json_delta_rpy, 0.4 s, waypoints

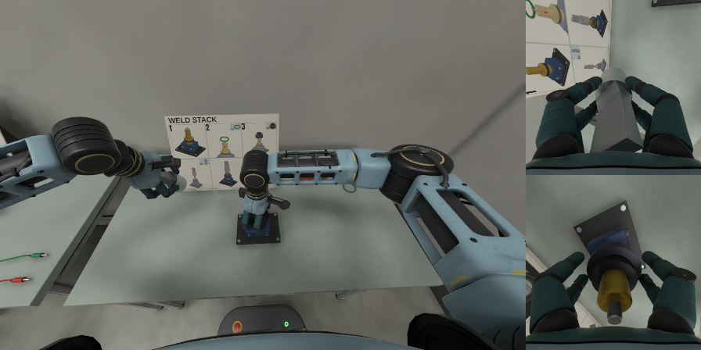R 403 0 95, 0 0 -100, -92 39 0, 76, tips 19 -46 131, 19 46 131, -19 47 131, -19 -46 131. L 451 242 233, 44 -6 -90, -90 -5 -43, 29, tips 19 23 130, 19 -22 131, -19 -22 131, -19 23 131. Base. Camera 132 -2 607, 65 -3 -75, -5 -100 0

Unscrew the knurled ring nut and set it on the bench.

{"right": {"position": {"x": -0.1, "y": 0.0, "z": 0.5}, "rotation": {"roll": -0.1, "pitch": 0.0, "yaw": -62.7}, "thumb": {"thumb_x": -0.3, "thumb_y": -0.6, "thumb_z": 0.7}, "index": {"index_x": 0.0, "index_y": 0.7, "index_z": -0.1}, "middle": {"middle_x": 0.0, "middle_y": 0.0, "middle_z": -0.1}, "ring": {"ring_x": 0.0, "ring_y": -0.2, "ring_z": 0.1}}, "left": {"position": {"x": -0.4, "y": -0.1, "z": 1.5}, "rotation": {"roll": 0.0, "pitch": -0.1, "yaw": 0.0}, "grip": 0.13, "thumb": {"thumb_x": -1.0, "thumb_y": -26.7, "thumb_z": -11.8}, "index": {"index_x": 2.0, "index_y": 40.0, "index_z": -24.0}, "middle": {"middle_x": 2.0, "middle_y": 39.0, "middle_z": -22.0}, "ring": {"ring_x": 2.0, "ring_y": -41.0, "ring_z": -24.0}}, "base": {"forward": 0.0, "left": 0.1, "turn_left": 0.0}}
